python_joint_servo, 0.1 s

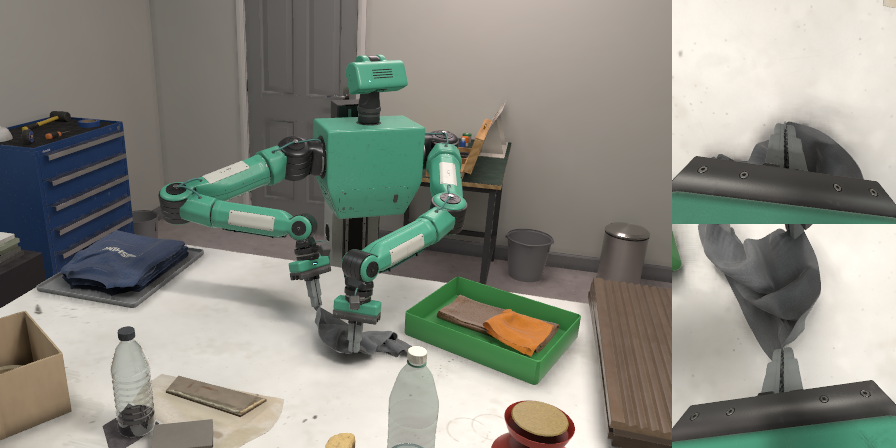R joints 64 68 -79 131 -121 72 34, 485 -272 887, 33 11 -94, 51 -86 8, 2. L joints 77 -17 -89 44 -107 75 -151, 671 -217 852, 16 -10 -98, -55 -84 0, 3. Torso joints 624. Base. Camera 1968 -614 1687, -90 24 -35, 25 97 2
right.servo_j([1.116, 1.180, -1.376, 2.284, -2.114, 1.257, 0.598])
right.gripper.move(0.002)
left.servo_j([1.351, -0.290, -1.560, 0.763, -1.865, 1.306, -2.640])
left.gripper.move(0.003)
torso.move(0.624)
base.move(0.000, 0.000, 0.000)

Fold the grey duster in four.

right.servo_j([1.139, 1.185, -1.363, 2.286, -2.067, 1.282, 0.562])
right.gripper.move(0.004)
left.servo_j([1.375, -0.287, -1.548, 0.768, -1.847, 1.341, -2.646])
left.gripper.move(0.002)
